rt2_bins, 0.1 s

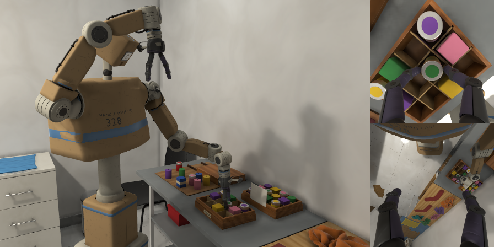R 239 57 709, 14 0 -99, 0 100 0, 126, tips 0 -74 146, 0 74 147. L 429 386 67, 14 3 -99, 21 -98 0, 47, tips 0 32 146, 0 -32 146. Base. Camera 947 -972 781, -48 85 -21, 87 50 1

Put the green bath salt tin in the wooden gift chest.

0 128 128 128 128 128 128 0 128 128 128 128 128 128 128 128 128 128 128 128 149 128 128 128 128 128 128 128 128 128
